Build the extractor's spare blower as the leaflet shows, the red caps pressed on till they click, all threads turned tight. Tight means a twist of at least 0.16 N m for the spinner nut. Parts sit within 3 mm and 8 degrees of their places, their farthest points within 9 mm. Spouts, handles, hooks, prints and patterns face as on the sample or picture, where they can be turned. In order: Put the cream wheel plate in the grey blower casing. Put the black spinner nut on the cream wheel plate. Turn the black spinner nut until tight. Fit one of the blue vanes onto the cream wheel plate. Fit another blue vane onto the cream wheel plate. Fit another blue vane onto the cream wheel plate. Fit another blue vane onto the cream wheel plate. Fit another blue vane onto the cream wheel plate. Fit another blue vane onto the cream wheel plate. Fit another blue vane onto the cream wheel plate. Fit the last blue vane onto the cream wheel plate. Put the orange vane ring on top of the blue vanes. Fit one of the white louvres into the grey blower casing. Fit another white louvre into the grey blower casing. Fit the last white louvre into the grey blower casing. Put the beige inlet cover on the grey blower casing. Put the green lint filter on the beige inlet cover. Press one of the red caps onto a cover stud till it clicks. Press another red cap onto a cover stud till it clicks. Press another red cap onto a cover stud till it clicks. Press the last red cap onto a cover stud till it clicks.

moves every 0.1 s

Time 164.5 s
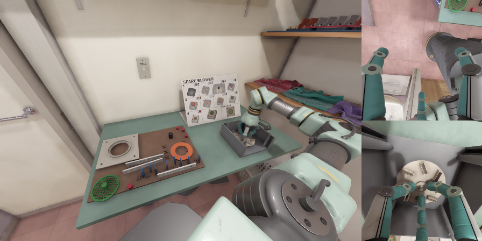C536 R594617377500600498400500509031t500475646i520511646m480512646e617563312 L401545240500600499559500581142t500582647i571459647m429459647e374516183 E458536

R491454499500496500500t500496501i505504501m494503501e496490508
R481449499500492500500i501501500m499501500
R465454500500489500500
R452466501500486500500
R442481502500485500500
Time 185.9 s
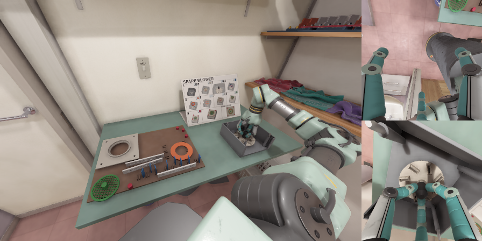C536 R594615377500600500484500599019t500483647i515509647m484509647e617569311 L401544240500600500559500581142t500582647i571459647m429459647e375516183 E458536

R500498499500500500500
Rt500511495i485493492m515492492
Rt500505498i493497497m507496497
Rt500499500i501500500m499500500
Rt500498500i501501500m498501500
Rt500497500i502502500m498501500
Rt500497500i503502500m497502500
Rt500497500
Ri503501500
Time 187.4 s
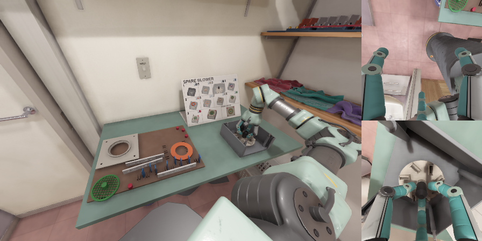C536 R594615377500600500467500594030t500477647i520511647m480511647e617568311 L401544240500600500559500581142t500582647i571459647m429459647e375516183 E458536

R500498498500439500500
R500498498500437500500
R500498498500437500500e501491500
R500498499500437500500
R500498499500437500500
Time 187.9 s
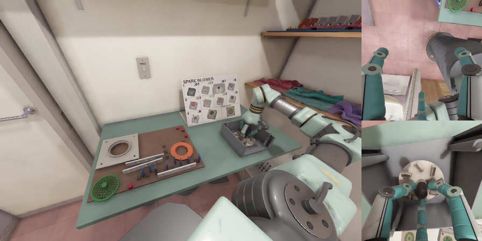C536 R594615377500600500407499535030t500477647i520511647m480511647e618564311 L401544240500600500559500581142t500582647i571459647m429459647e375516183 E458536

R500498499500437500500e500490502
R499498499500437500500
R499498499500437500500
R500498498500436500500e500494500
R500498498500436500500
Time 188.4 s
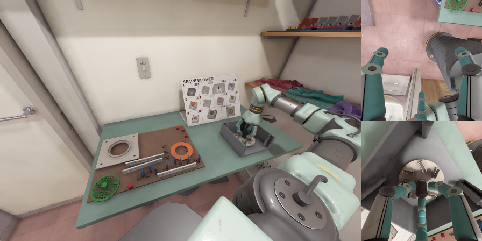C536 R594615377499600500419499442030t500477647i520511647m480511647e618559311 L401544240500600500559500581142t500582647i571459647m429459647e375516183 E458536

R500498499501437500500
R500499499501437500500
R500499499500437500500e499493501
R500498498500437500500
R500498499500437500500
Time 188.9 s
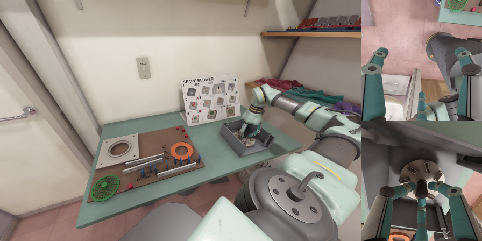C536 R594615377499600499513499401030t500477647i520511647m480511647e618556311 L401545240500600500559500581142t500582647i571459647m429459647e375516183 E458536

R500498499500437500500e499493501
R500498499500437500500
R500498499500437500500
R500498498500437500500e499495502
R500499498500437500500
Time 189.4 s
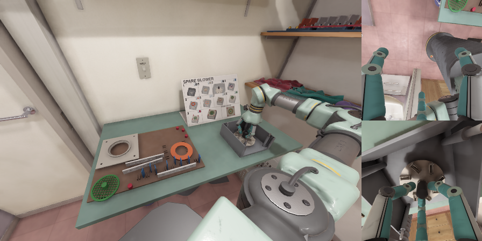C536 R594615377500600499590500456030t500477647i520511647m480511647e618552311 L401544240500600500559500581142t500582647i571459647m429459647e375516183 E458536

R500499498501437500500
R500499499501437500500e500494499
R500498499500436500500
R500498499500436500500e499495501
R500498499500437500500
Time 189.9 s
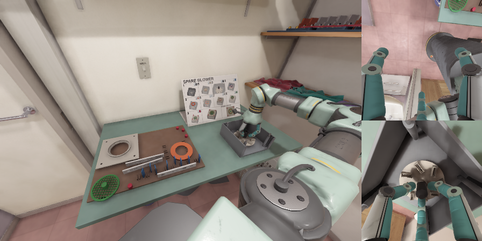C536 R594615377500600500586500551030t500477647i520511647m480511647e618550311 L401544240500600500559500581142t500582647i571459647m429459647e375516183 E458536

R500498498500453500500
R500498498500474500500
hold
hold
hold
Rt500506500i495497500m506497500
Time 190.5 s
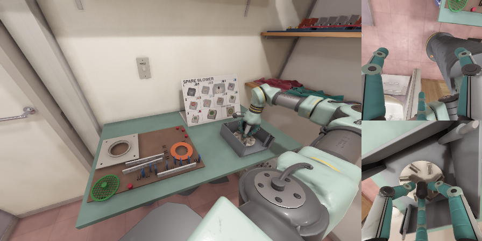C536 R594615377500600500558500582030t500477647i520511647m480511647e618548311 L401545240500600500559500581142t500582647i571459647m429459647e375516183 E458536

hold
Rt500506500i495497500
Rt500501500i494497500m502499499
Rt500505498i494497497m507496496
Rt500509495i489494493m513492493
R500499499500506500500t500510495i489493493m514492493
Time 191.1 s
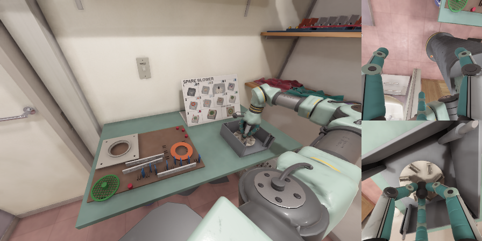C536 R594615377500600500558500581020t500482647i516509647m484509647e618548311 L401545240500600500559500581142t500582647i571459647m429459647e375516183 E458536

R500499499500526500500i489494494e500507501
R500498499500546500500
R499498499500559500500m512492494
R500498499500562500500
R500498499501563500500i487494494m513491493e500508502
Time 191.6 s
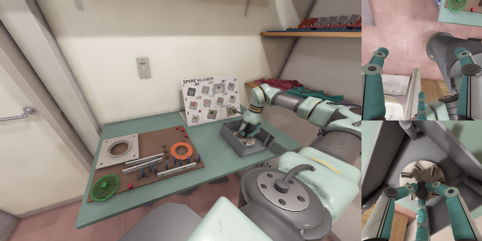C536 R594615377500600499592500539020t500482646i516508647m485510647e618550311 L401544240500600500559500581142t500582647i571459647m429459647e375516183 E458536

R500498499501563500500t500511495i486494493m514490492
R500498498500563500500t500512495i484493492m516489491
R500498498500563500500e500506501
R500498498500563500500
R500498498500563500500t500512494
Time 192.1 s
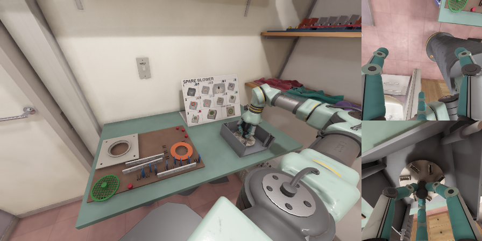C536 R594615377500600499578500437019t500483646i516509647m485509647e618553311 L401545240500600499559500581142t500582647i571459647m429459647e375516182 E458536

R500498498500563500500e500508501
R499498498500564500500
R499498498500564500500
R499498498500563500500e499509501 Le499500501
R499498498500563500500
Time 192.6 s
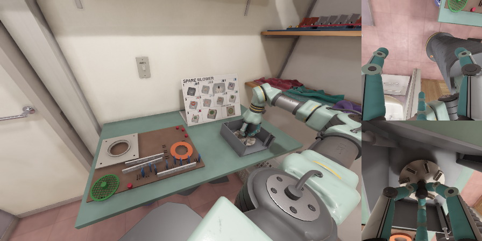C536 R594614377499600499491499400019t500482646i516508647m485509647e618556311 L401544240500600500559500581142t500582647i571459647m429459647e375515182 E458536

R499498499500563500500
R499498498500563500500e499508500
R499498498500563500500
R499498498500563500500
R499498499500563500500e498510502
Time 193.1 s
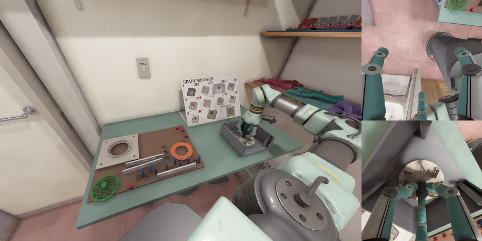C536 R594615377499600500412499452019t500482646i516508647m485509647e618560310 L401545240500600499559500581142t500582647i571459647m429459647e374516182 E458536

R499498499500563500500
R499498499500563500500
R500498499500563500500e498509502
R499498499500563500500
R500498499501563500500
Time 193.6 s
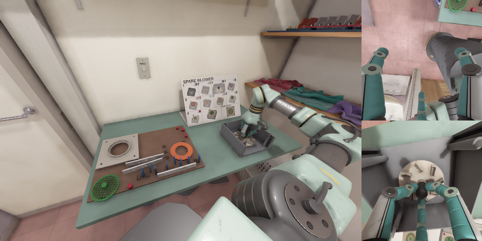C536 R594615377500600500411500546019t500482646i516508647m485509647e617565311 L401544240500600500559500581142t500582647i571459647m429459647e375516183 E458536

R500498499501563500500e497511503
R500498499500563500500
R499499499500557500500
R499499499500537500500
hold
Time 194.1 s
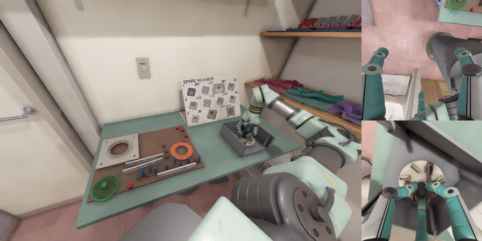C536 R594615377500600500479500598019t500482646i515508646m484508647e617568312 L401545240500600500559500581142t500582647i571459647m429459647e375516183 E458536

R500498498500504500500
hold
Ri485495493m514490492
Rt500507497i491497496m509494496
Rt500502499i498499499m502498499
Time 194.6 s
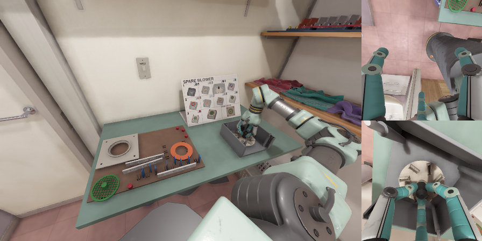C536 R594615377501600500483500599019t500482646i515509647m484509647e617568311 L401545240500600499559500581142t500582647i571459647m429459647e375516183 E458536

Rt500499500i501500500m500501500
Rt500498500i502501500m498501500
Rt500497500i503501500m498502500
R500499499t500496500i503502500m497502500
Rt500497500
Rt500499500m498501499
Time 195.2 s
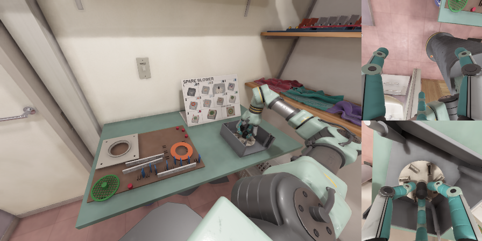C536 R594615377500600500483500599029t500477647i519511647m480511648e617568311 L401545240500600500559500581142t500582647i571459647m429459647e375516183 E458536

R500498499500494500500
R500498499500474500500m500500499
R500498499500454500500e501495499
R500498498500441500500
R499498498500437500500
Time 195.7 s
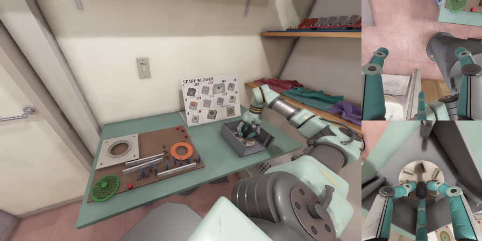C536 R594615377500600500433500575029t500477647i520511647m480511646e617567311 L401545240500600499559500581142t500582647i571459647m429459647e375516183 E458536

R500498498500437500500e502492498
R500498499500437500500
R500498499500437500500
R500498499500437500500
R500498499500437500500e500492501
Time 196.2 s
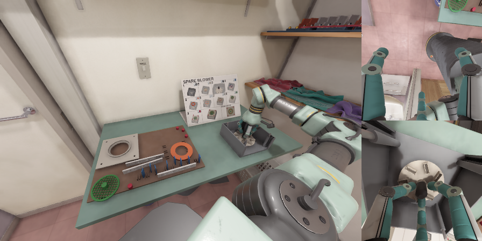C536 R594615377500600500400500496029t500477647i520511647m480511646e618562311 L401545240500600500559500581142t500582647i571459647m429459647e375516183 E458536

R500498499500437500500
R500499499500436500500
R500498499500436500500e500493500
R500498499500437500500
R500498499500437500500
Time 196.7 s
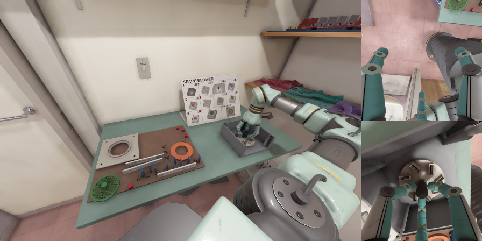C536 R594615377499600500448499414029t500477647i520511647m480511646e618559311 L401545240500600500559500581142t500582647i571459647m429459647e375516183 E458536

R500499498500437500500
R500498498500437500500e499493501
R500498498500437500500
R500498499500437500500
R500499499500437500500e499495502
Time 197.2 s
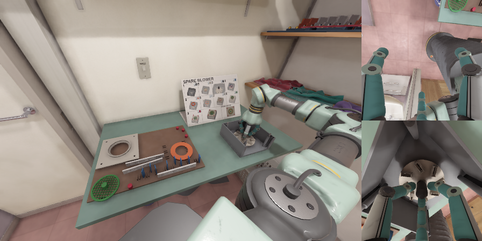C536 R594615377500600499551499414029t500477647i520511647m480511646e618555311 L401545240500600500559500581142t500582647i571459647m429459647e375516183 E458536

R500498499500437500500
R500498499500437500500
R500498498500436500500e499495502
R500499498500436500500
R500498498500437500500
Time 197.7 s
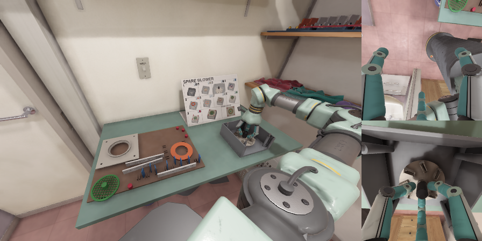C536 R594615377500600499600499495029t500477647i520511647m480511646e618552311 L401544240500600500559500581142t500582647i571459647m429459647e375516183 E458536

R500498499500437500500
R499498499500437500500e499494501
R500499499500437500500
R500498499500443500500
R500498499500463500500
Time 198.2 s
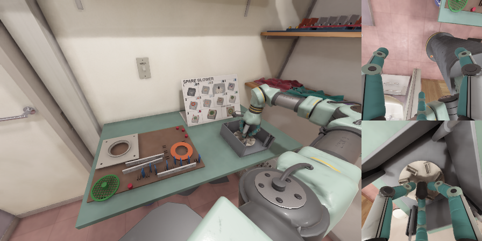C536 R594615377501600500568500573029t500477647i520511647m480511646e618549311 L401544240500600500559500581142t500582647i571459647m429459647e375516183 E458536

R500498499500483500500
hold
hold
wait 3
R499498498
hold
